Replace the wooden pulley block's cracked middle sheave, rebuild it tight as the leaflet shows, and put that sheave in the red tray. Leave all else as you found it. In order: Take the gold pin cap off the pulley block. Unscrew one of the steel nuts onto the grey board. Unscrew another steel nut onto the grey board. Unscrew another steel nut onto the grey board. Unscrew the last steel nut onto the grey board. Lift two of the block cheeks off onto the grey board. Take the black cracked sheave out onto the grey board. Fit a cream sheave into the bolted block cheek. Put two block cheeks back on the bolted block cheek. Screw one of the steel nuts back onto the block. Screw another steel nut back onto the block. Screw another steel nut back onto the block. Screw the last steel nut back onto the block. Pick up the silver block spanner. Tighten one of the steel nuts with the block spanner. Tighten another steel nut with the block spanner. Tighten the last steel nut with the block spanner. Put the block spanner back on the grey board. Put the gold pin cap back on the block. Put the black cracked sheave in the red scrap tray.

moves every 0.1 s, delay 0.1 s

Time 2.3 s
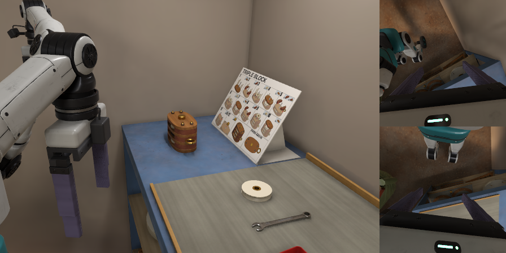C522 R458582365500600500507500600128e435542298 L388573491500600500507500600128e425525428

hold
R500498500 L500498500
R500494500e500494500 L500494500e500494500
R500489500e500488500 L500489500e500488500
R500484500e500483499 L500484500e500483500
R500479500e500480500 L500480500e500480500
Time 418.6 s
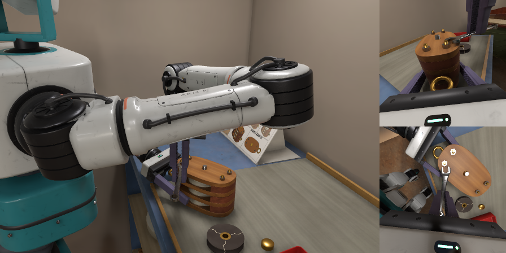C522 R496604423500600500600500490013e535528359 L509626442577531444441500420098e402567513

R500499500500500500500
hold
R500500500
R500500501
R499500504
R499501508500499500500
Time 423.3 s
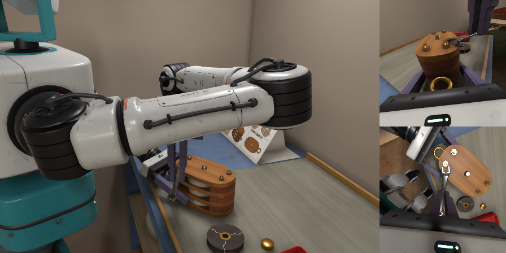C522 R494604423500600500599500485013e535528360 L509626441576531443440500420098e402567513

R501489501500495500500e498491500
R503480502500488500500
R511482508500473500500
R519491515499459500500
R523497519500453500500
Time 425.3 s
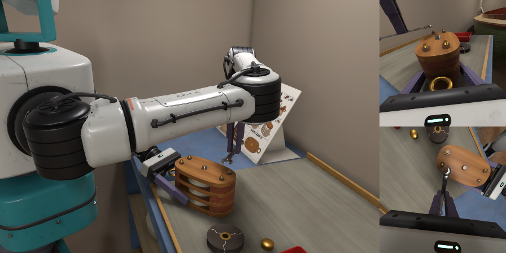C522 R535599455500600500407500536013e529535380 L509626442576531443440500420098e402567513

R501500500500499500500
hold
R500500501500500500500
R499501500
R499505500
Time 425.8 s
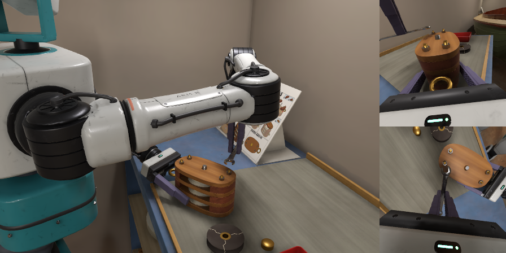C522 R535600455500600500406500535013e529535380 L509626442576531443440500420098e402567513

R500510499
R500511497
R499509493
R499505490
R499501488
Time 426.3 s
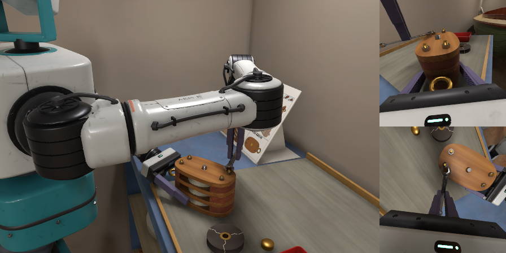C522 R535604452500600500406500535013e531537377 L509626442576531443440500420098e402567513

R499499492
hold
hold
hold
hold
R508500497500514500500
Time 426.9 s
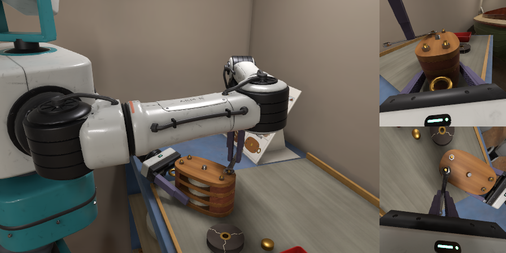C522 R534604450500600500406500535013e532537375 L509626442576531443440500420098e402567513

R515500492500527500500
R517500489500531500500
R515500487499531500500
R514500485499532500500
R512500483500532500500
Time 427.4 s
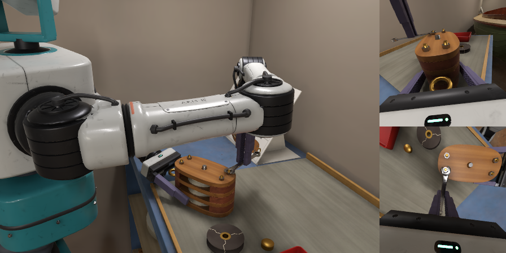C522 R542604445500600500434500575013e533537370 L509626442576531443440500420098e402567513

R510500482500532500500
R507500481499532501500e503495483
R505500480499532501500e503495481
R502500480499532500500
R500500480499532500500
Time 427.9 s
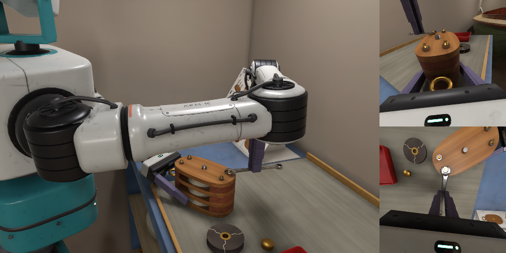C522 R547604435501600501487500599013e536535360 L509626441576531443440500420098e403566513

R498501480500531501500
R496500483500527501500
R495500487499521501500
R496500493499513501500
hold
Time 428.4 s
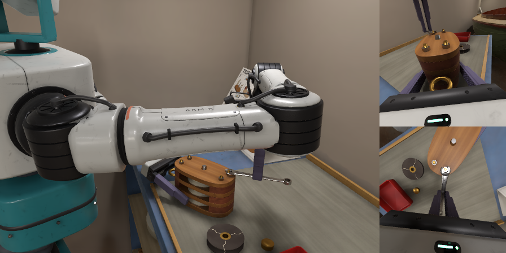C522 R547604427501600500532499595013e536535352 L509626441576531442439500421098e403566513

hold
hold
R497500497500507501500
R496500494500512501500
R496500496500510501500
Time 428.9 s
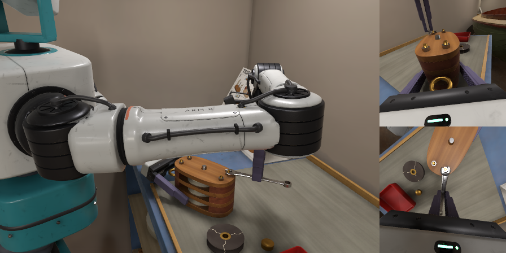C522 R546604425501600500541500591013e537535350 L509626441576531442439500421098e403566513

hold
hold
R496500498500508501500
R495500495500512501500
R496500496500510501500
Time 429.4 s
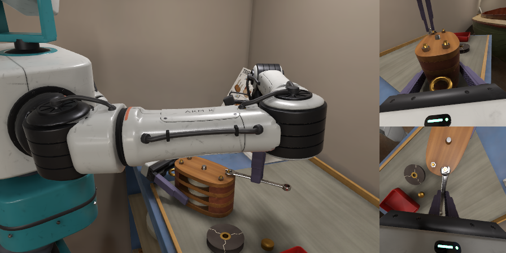C522 R545604423501600500548500588013e537535349 L509626441575531442439500421098e403565513

R497500499
hold
hold
R496500498500508500500
R494500496500512500500
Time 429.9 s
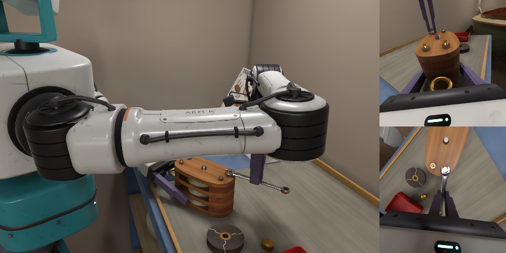C522 R545604422500600499553500585013e537535348 L509626441575531442439500421098e403565513

R495500497501510501500
hold
hold
hold
R496500499500508501500
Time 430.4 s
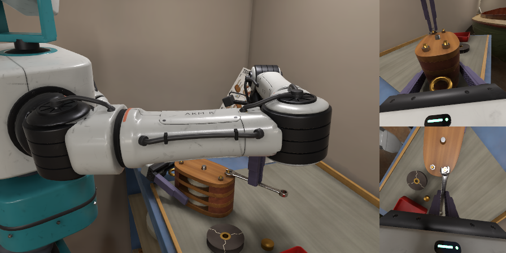C522 R544604421500600500561500579013e537535346 L509626441575531442439500421098e404565513

R494500496500512500500
R494500498500510500500
R496500500
hold
L502500501
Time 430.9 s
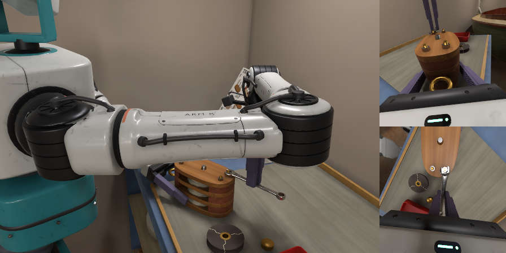C522 R543604419501600499569500573013e537535345 L509626441575531442439500421098e404565513

R497500501501503501500
R495500499501508501500
R493500497500512501500
R494500499500510501500
hold
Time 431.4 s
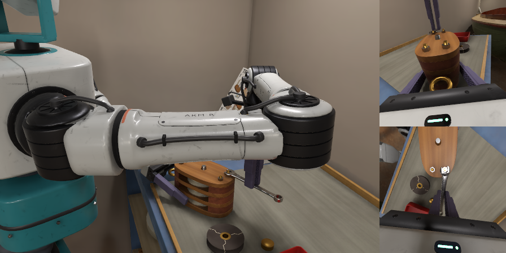C522 R541604418501600499576500566013e536535343 L509626441575531442439500421098e404565513

hold
R495500500501508501500
R492500498501513500500
R494500499501510500500
R496500501500505501500
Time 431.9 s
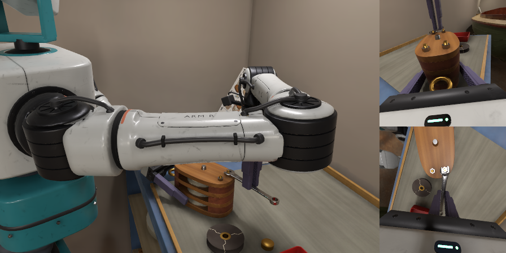C522 R540604417501600500582499558013e536535342 L509626441575531442439500421098e404565513

hold
hold
R494500501501508501500
R492500499501513501500
R493500500501510501500
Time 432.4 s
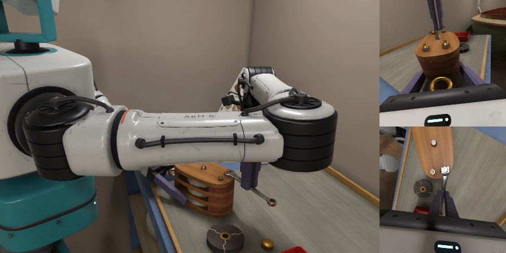C522 R538604416501600499586500550013e536536341 L509626441575531442439500421098e404565513

hold
R497499503500503501500
hold
hold
R494500501501508500500
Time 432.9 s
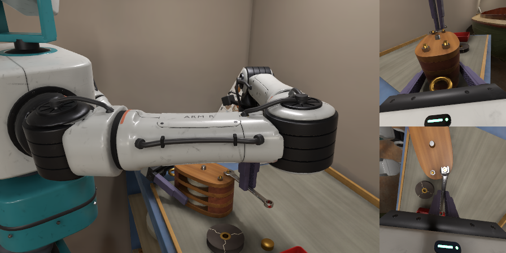C522 R538604416500600499588500548013e536535341 L509626441575531442439500421098e404565513

R491500500501513500500e499495496
R493500501501510501500e500497499
hold
R497500503501503501500
hold
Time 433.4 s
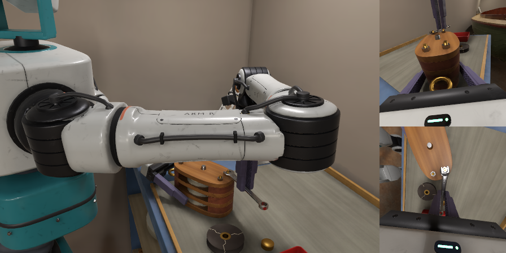C522 R536604415501600499592500539013e536535340 L509626441575531442438500421098e404564513

hold
R494499502501508501500
R491499501501513501500
R493499502501510501500
hold
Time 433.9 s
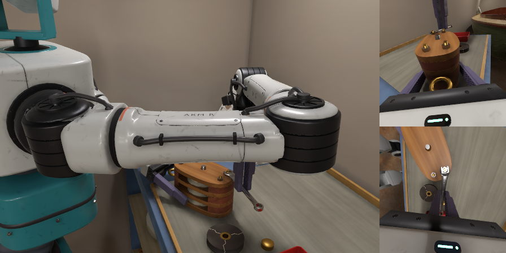C522 R534604414501600499596500529013e536535339 L508626441575531442439500421098e404564513

hold
R494499503501508501500
R491499502501513500500
R493499503501511500500
hold
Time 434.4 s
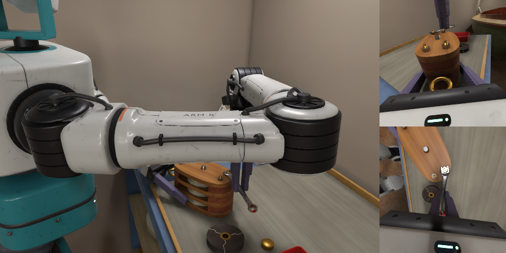C522 R533604413501600499598499519013e536535339 L508626441575531442439500421098e404564513

R497500504
hold
R497500504501503501500
R494500503501508501500
R491500503501512501500
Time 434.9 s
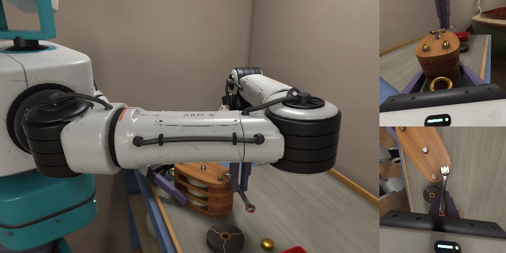C522 R532604413501600499599500515013e536535339 L508626441575531442439500421098e404564513

R493500503501510501500
hold
R497499504501503501500
hold
R497499504501501501500
R501500505501495501500
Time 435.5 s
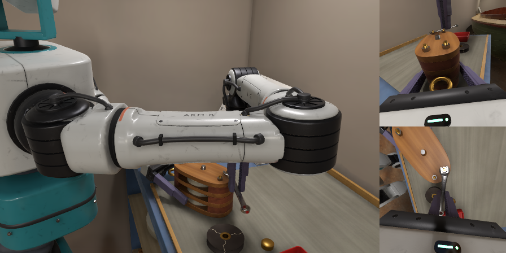C522 R531604413501600499600499509013e536535339 L508626441575531442438500421098e404564513

R505500506501490501500
R505499505501492501500
hold
hold
hold
